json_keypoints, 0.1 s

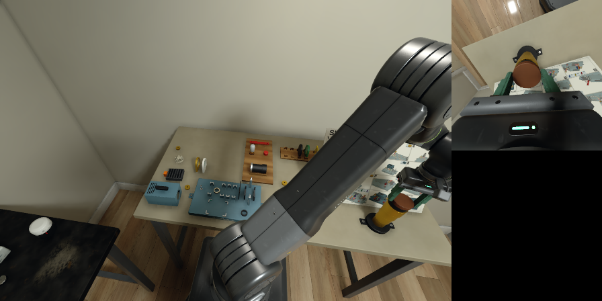R 360 -497 171, 0 -1 -100, 22 98 -1, 59. Base. Camera -90 13 751, 70 12 -70, 17 -99 0
{"arm": {"points": [361.0, -495.3, 291.2, 351.9, -535.3, 171.8, 369.0, -458.2, 170.7]}, "base": [0.0, 0.0, 0.000]}

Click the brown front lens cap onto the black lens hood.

{"arm": {"points": [361.3, -495.5, 288.0, 353.1, -530.6, 168.4, 368.1, -463.2, 167.6]}, "base": [0.1, -0.1, 0.000]}
